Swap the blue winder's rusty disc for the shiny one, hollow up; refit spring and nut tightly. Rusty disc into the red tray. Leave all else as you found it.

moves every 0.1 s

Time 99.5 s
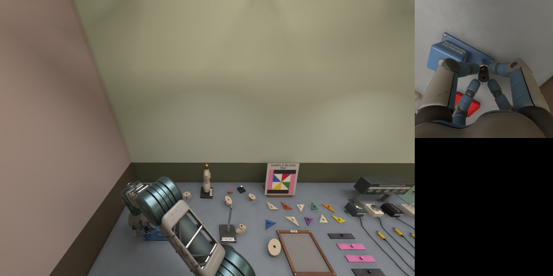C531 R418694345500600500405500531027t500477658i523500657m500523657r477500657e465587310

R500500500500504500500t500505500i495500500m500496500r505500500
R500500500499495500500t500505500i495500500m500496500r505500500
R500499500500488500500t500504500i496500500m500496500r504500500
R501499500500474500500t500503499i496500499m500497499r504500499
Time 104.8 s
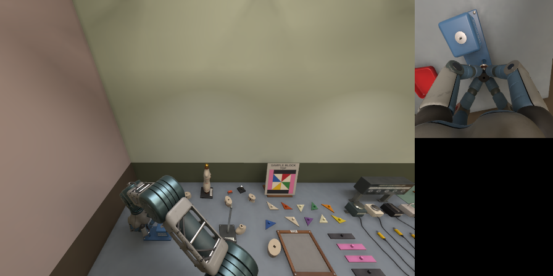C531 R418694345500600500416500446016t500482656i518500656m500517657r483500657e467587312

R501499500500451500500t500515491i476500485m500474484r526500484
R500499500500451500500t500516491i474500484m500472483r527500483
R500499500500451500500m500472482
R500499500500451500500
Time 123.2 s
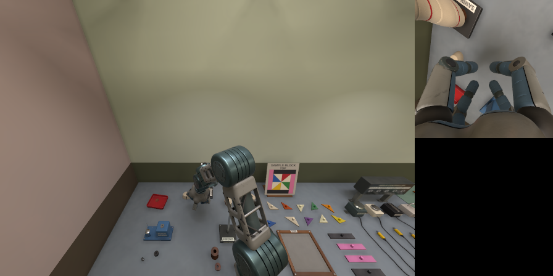C531 R486686379487596525469520407039t500471657i528500657m500529658r471500657e516568323

R556497501494508499500
R557498507494509498500
R555500511495509498500
R553502517495508499500
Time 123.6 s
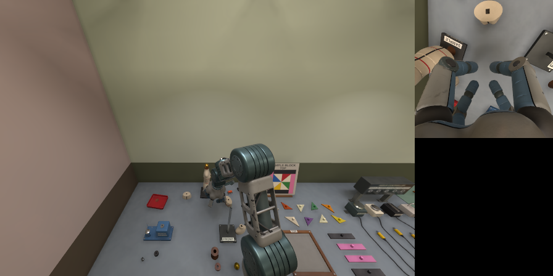C531 R510685382491598519458514410039t500471657i528500657m500529658r471500657e529566325

R552503522495508499500
R550505528495509498500
R546506532495509498500
R543507535495508498500
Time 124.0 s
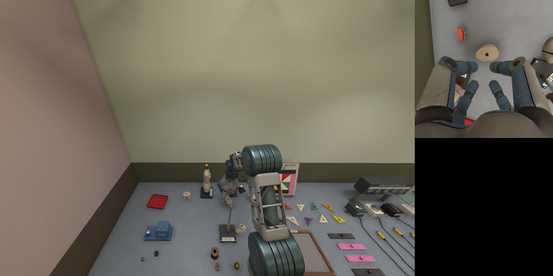C531 R531688394495599512447508415039t500471657i528500657m500529658r471500657e539571333

R542508537495508499500
R541510538496509499500
R541511539496509498500
R540511538496508498500
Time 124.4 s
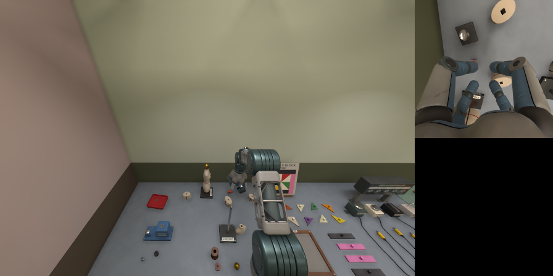C531 R548692410498600505437503422039t500471657i528500657m500529658r471500657e548584345

R538512537496508498500
R534513533497508499500
R526514527498507499500
R516515517
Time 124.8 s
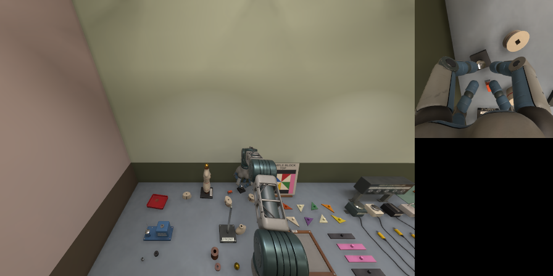C531 R561698421500600499430499429039t500471657i528500657m500529658r471500657e554603355

R507514509
R502508504
hold
R500500500500500500500
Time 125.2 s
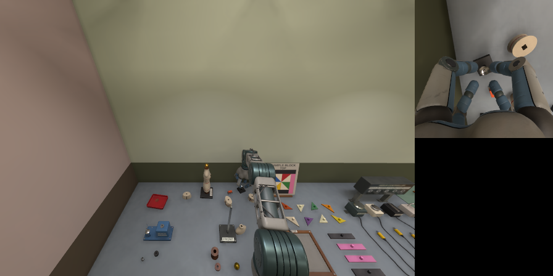C531 R562701423500600500429500429039t500471657i528500657m500529658r471500657e555609356

hold
hold
hold
R499507500t500501500i498500499m500497499r502500499
R498514500
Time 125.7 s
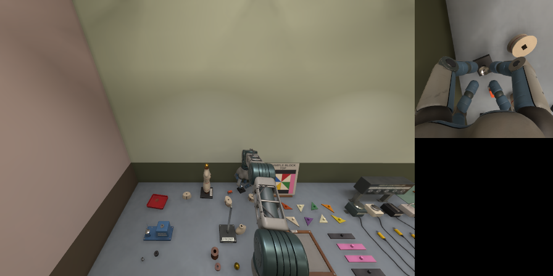C531 R562702423500600500429500429038t500471657i528500657m500528658r472500657e555610356

R498517500
R499515500i498500500r501500500
R500509500
Rm500499500
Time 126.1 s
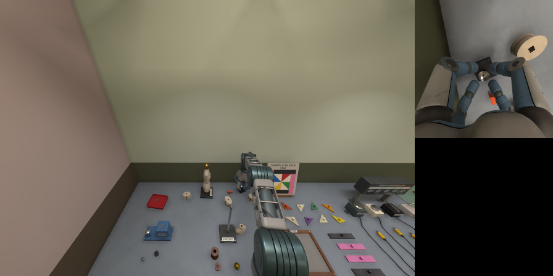C531 R562708423500600500429500429035t500472657i526500657m500526657r473500657e555614357

Rt500501501i501500501m500500501r500500501
Rt500501500i499500500m500499500r501500500
Rt500504500i496500500m500497500r503500500
Rt500505500m500495500r504500500
Rt500505500i496500500
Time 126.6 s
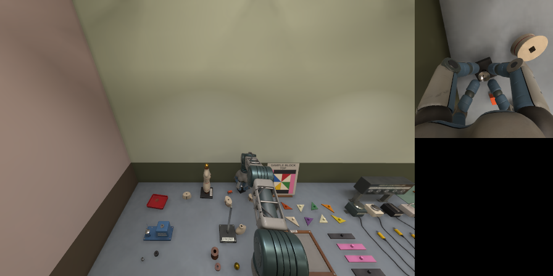C531 R562708423500600500429500429029t500476657i523500657m500524657r475500657e555614357

Rt500505500i496500500m500496500r504500500
Rt500505500i496500500m500496500r504500500
Rr504500500
Rt500501500i499500500m500499500r501500500
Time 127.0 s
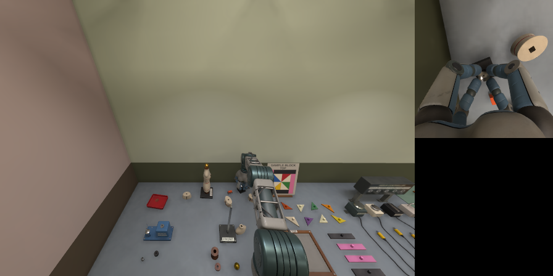C531 R562708423500600500429500429021t500481658i520500657m500520658r479500657e555614357

Rt500501499i499500499m500498498
hold
Rm500498499
hold
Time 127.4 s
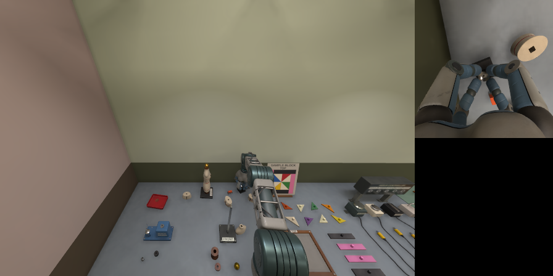C531 R562708423500600500429500429021t500481657i520500657m500520657r479500657e555614357

hold
Rm500499500
Rt500499500i500500501m500500499
Rt500498500i502500500m500502499r498500500
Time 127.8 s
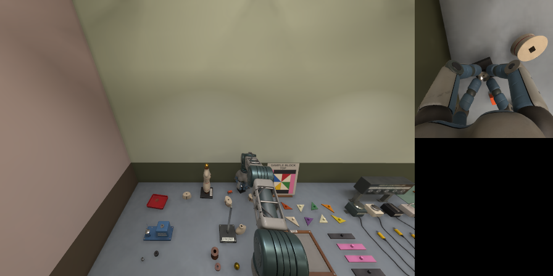C531 R562708423500600500429500429022t500480657i520500657m500521657r479500657e555614357

Rt500497500i503500500m500503500r496500500
Rm500503500
Rt500497500m500501500r499500500
Ri502500500m500501500
R501501499
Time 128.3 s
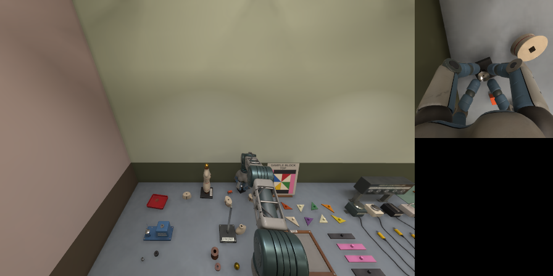C531 R562708423500600500429500429028t500476657i523500657m500523657r476500657e555614357

Rt500505500i496500500m500496500r504500500
Rt500505500i496500500r504500500
R500500500t500505500r504500500
Rt500501500i499500500m500499500r501500500
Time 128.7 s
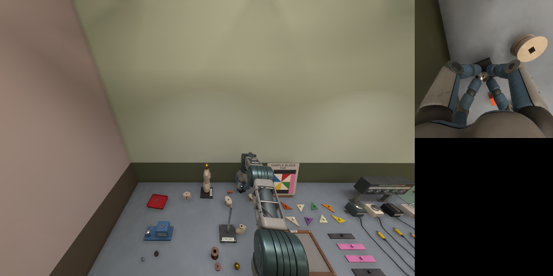C531 R562708422500600500429500429021t500480658i520500657m500521657r479500657e555614357

Rt500501499r501500499
Rm500499499
hold
hold
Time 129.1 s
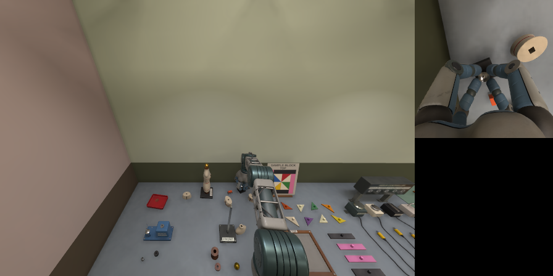C531 R562709422500600500429500429021t500480657i520500657m500521657r479500657e555614357

hold
R500493500500496500500
R499486500500491500500i499500499
R498481498500489500500
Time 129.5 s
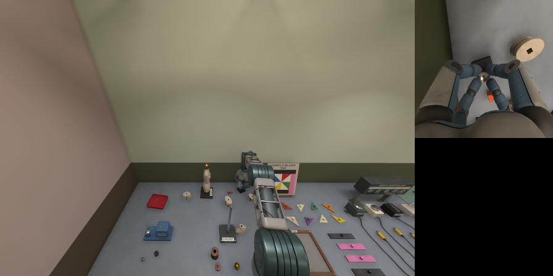C531 R562706422500600500434500425021t500480657i520500657m500521657r479500657e555612357

R496479495500489500500
R486476485500490500500
R475474474500490500500
R466476466500489500500
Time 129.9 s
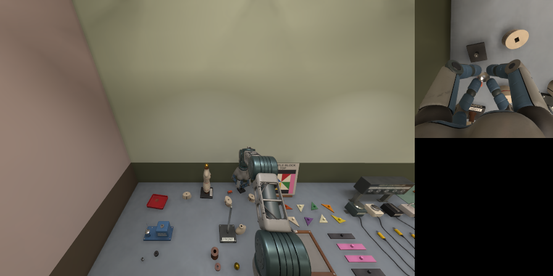C531 R554695415500600501448501415021t500480657i520500657m500521657r479500657e553597353

R463480463499489500500
R462484461499489500500e476462477
R461486460499490500500
R459488460499490500500
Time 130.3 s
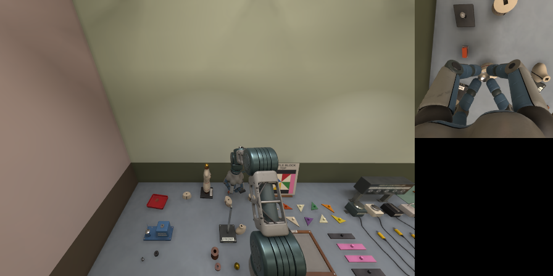C531 R538688399500600501462501408021t500480657i520500657m500521657r479500657e544580342

R459489461499489500500
R457491463499489500500
R454492465499489500500
R452493468499490500500
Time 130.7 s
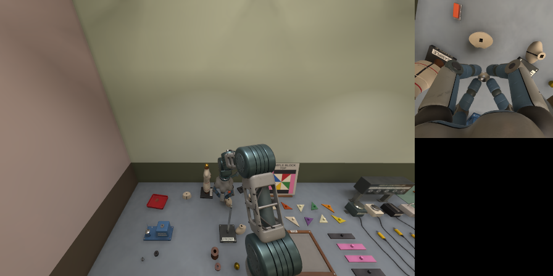C531 R519684383500600501477501403021t500480657i520500657m500521657r479500657e534571332

R452494470499490500500
R450496472499489500500
R449497474499489500500
R449498476499489500500
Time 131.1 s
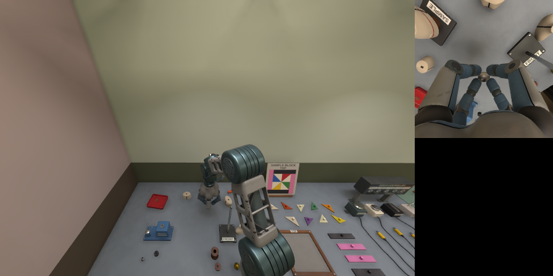C531 R498682372501600500493500400021t500480657i520500657m500521657r479500657e523568325

R448498477499489501500
R447499478500489501500
R447500479500490500500i500501500
R446501480500490500500m500498499
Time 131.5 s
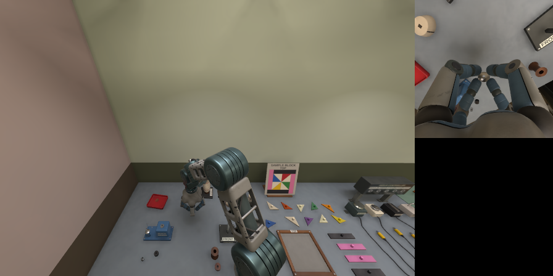C531 R476682363500600500508500400021t500480657i520500657m500521657r479500657e511568321

R446501482500490500500r501501500
R446502483500489500500r501501500
R445503483500489501500
R445503482500489501500m500499500
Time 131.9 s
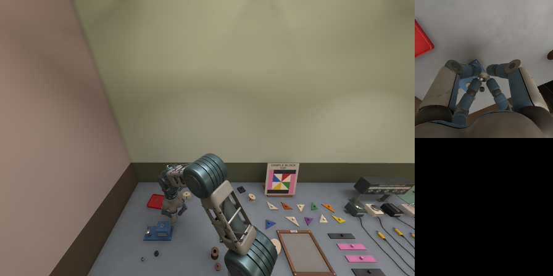C531 R453683355500600500524500403021t500480657i520500657m500520656r479500657e497572318

R446504483500489501500
R446505483500489500500r501501499
R447506483500490500500r501501499
R451507484500490501500r501501499
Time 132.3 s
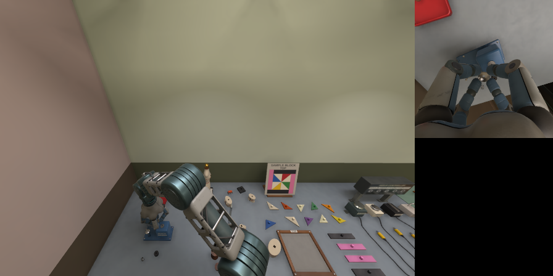C531 R430685348501600500539499408021t500480657i520500657m500521657r480500657e482579315

R457509487500490501500r501501500
R469512491500489501500t500499500m500498499r501501500
R480514494501489500500r501501500
R491514497501489501500t500501500r501501500
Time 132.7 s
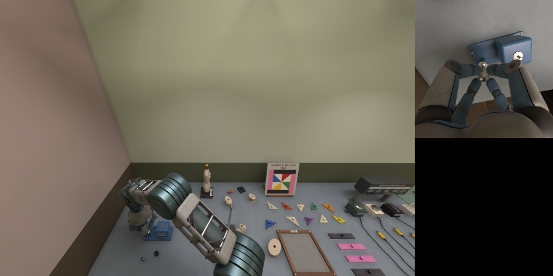C531 R418691344501600500553500415022t500479657i520500657m500520657r479500657e472587314

R497513499500490501500m500499500
R501508500
R501503501500498500500
hold
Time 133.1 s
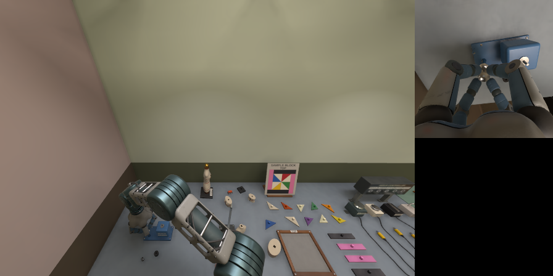C531 R418694344500600500559500419021t500480657i520500657m500521657r479500657e470589314

hold
hold
R500501500
R500502500
R500502500
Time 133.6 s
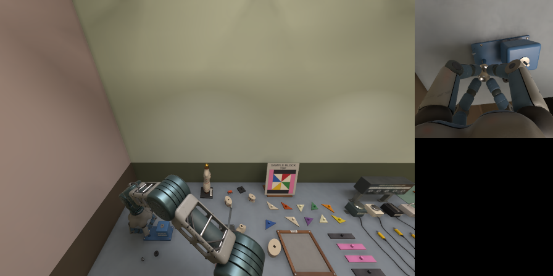C531 R418694344500600500559500419021t500480657i520500657m500520657r479500657e470590314

R501503500
R501504500
R500506500
R500507500i499500500m500498499r502500499
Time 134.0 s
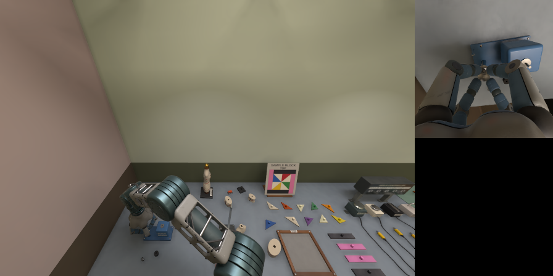C531 R418696344500600500559500419021t500480657i520500657m500520657r480500657e470591314

R500507500
R500507500
R500507500
R500507500
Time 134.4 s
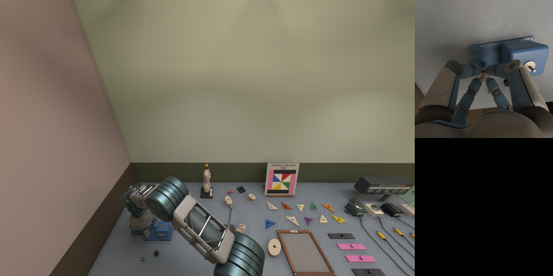C531 R418699345500600500559500419021t500480657i520500657m500520657r480500657e469592315

R500505500r501500500
R500503500
hold
hold
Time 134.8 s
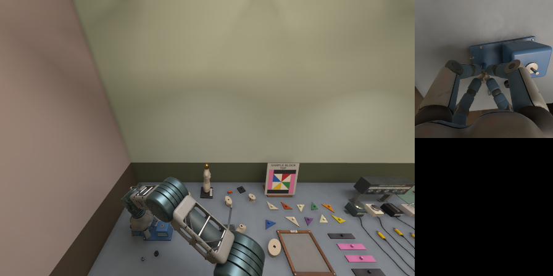C531 R418700345500600500559500419021t500480657i520500657m500520657r480500657e469593315

R500500500
hold
hold
Rm500499500r501500500
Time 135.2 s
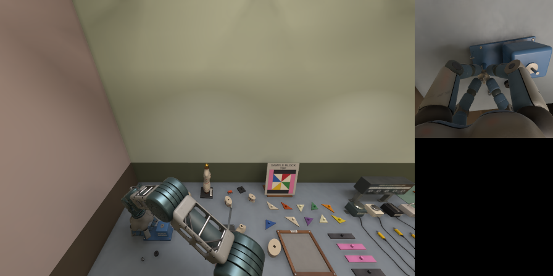C531 R418701345500600500559500419021t500480657i520500657m500520657r480500657e469593315

Rt500499500i499500500m500499500r499500500
Rt500498500i502500500m500502500r498500500
Rt500495500i505500500m500505500r495500500
hold
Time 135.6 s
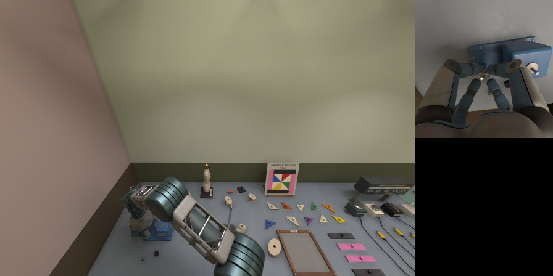C531 R418701345500600500559500419027t500477657i523500657m500523657r477500657e469593315

Rm500503500
Rt500498500
Rm500501500
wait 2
R500490500
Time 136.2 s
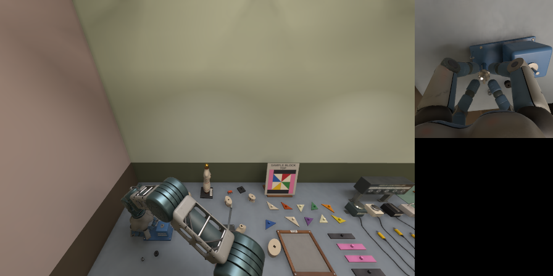C531 R418700344500600500559500419032t500474657i525500657m500525657r475500657e469593315

R500480499
R501474497
R501476492i501500500
R501485476t500504498i494500498m500494498r507500497
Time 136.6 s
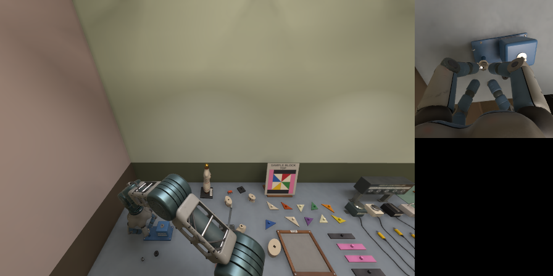C531 R418691343500600500559500419032t500474657i525500657m500525657r475500657e471588313

R501496458t500502500i498500500m500498500r502500500
R501511450t500505498i492500497m500492497r508500497
R502523453t500510496i485500493m500485493r515500493
R502533467t500501499i498500499m500498499r503500499e485505486
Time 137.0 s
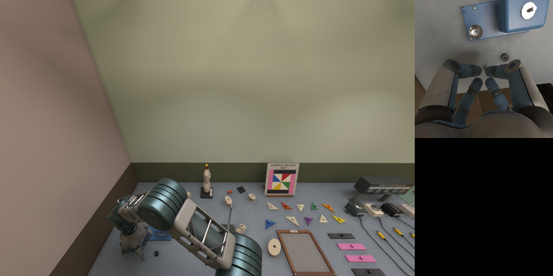C531 R418696323500600500559500419013t500483654i514500653m500514653r486500653e470583304

R501536481t500503499i495500498m500495498r506500498
R500531491t500494503i510500505m500510505r489500505
R500523497r491500504
R500512500
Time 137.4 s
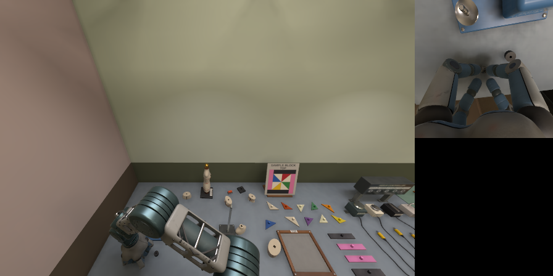C531 R418708319501600500559499419025t500478657i521500656m500521656r479500657e464589303

Rt500498501
hold
hold
hold
R500504500t500501499i498500499m500498499r502500499
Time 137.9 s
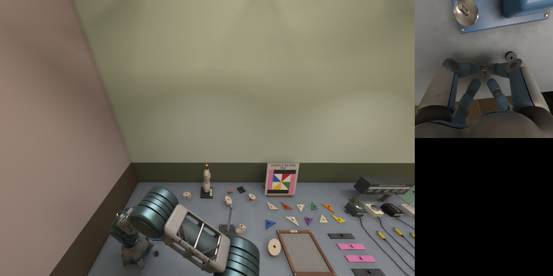C531 R418709319500600500559500419028t500477657i523500657m500523657r477500657e464590303

R500508500t500504499i494500498m500494498r506500498
R500510501t500501500i498500500m500498500r502500500
R501509500t500502499i496500498m500496498r504500498
R501505500t500498501i503500501m500502501r498500501
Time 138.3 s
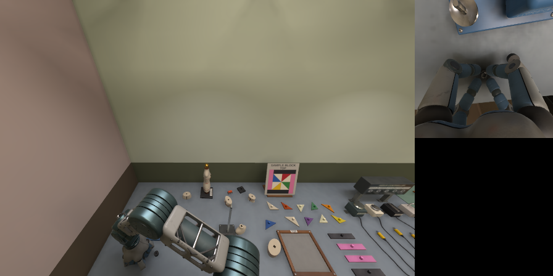C531 R418712320500600500559500419022t500479657i519500656m500520656r481500656e462592304

Rt500502499i498500499m500498499r503500499
Ri497500499m500497499r503500499
Rt500503501i498500501m500498501r502500501
Ri499500502r501500502
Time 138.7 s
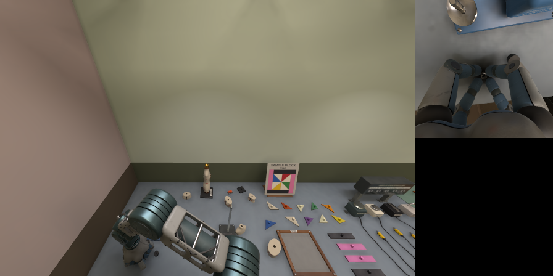C531 R418713320500600500559500419018t500481656i517500656m500518656r483500656e462592304

Rt500502501i499500502m500499502r501500502
Rt500505500i497500501m500497501r503500501
Rt500505500i495500500m500496500r505500500
Rt500505500i495500500m500495500r505500500
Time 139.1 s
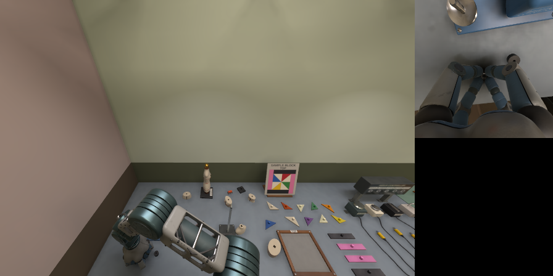C531 R418713320500600500559500419012t500485657i515500658m500516657r485500658e462592304

Rt500505500i495500500m500495500r506500500
Rt500501500i499500500m500499500r501500500
Rt500503498i494500497m500495497r506500497
Rt500504497i493500495m500493495r507500495
